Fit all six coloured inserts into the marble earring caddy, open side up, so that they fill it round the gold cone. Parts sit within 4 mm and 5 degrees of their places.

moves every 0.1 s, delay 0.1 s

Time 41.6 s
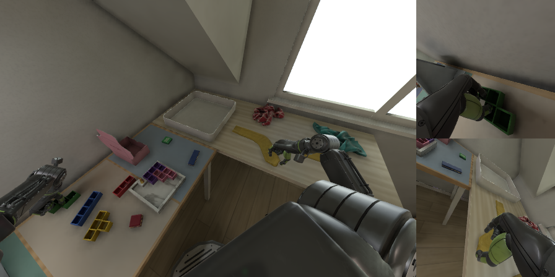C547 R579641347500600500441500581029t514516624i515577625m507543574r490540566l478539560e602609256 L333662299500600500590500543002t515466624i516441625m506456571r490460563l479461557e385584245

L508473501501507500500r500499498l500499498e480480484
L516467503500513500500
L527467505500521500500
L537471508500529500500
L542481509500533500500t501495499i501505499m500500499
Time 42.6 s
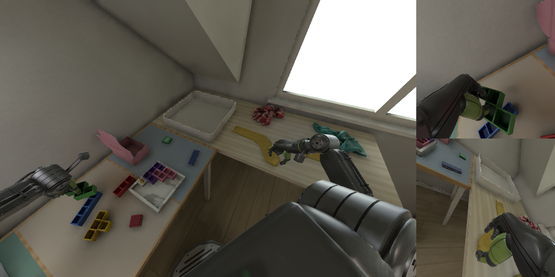C547 R579641347500600500441500581029t514516624i515577625m507543574r490540566l478539560e602609256 L362644307500600500593500464001t515465624i516441626m506456567r490458559l479460554e372569226

L542499509501533499500i501506498m500500499
L542499509500533499500t501494498
L542499508500533500500l500500501
L543499509500534500500e501496505
L542500509500534499500t500495499i500505499m500500501r500500501l501501501e502492510
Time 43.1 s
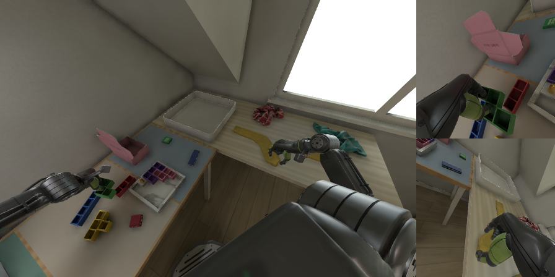C547 R579641347500600500441500581029t514516624i515577625m507543574r490540566l478539560e602609256 L385644312499600500553500415002t515466624i516442625m507456565r490458558l478459553e371569224

L542499509500534499500t501494499
L542499509500533499500t501493498i501506498
L542499509500533499500t501492498i501508498
L542499509500534500500m500500499r500499499l500499499
L541499508500533500500t501492498e513481532
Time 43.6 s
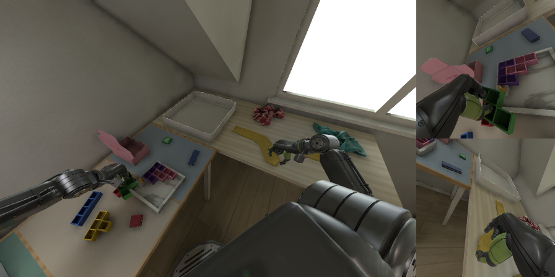C547 R579642347500600500441500581029t514516624i515577625m507543574r490540566l478539560e602609256 L409645318500600500492500400002t515465624i516441626m507456566r490458559l479460554e373565232

L539499507500532499500i501508497e514483530
L535499507500529500500m500500499r500500499e513498523
L535498508501529500500e512519517
L538500507500532500500
L540500507500534500500
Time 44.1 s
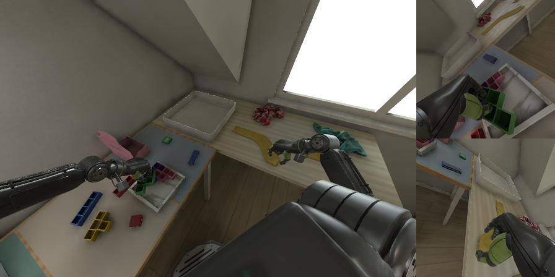C547 R578642347500600500441500581029t514516624i515577625m507543574r490540566l478539560e602609256 L431645323499600500434500425001t515465625i516442626m507456565r490458558l478459553e382566248

L542500508500534499500
L538504507500530499500
L531511505501525500500
L520515503501517500500
L508514501501508500500
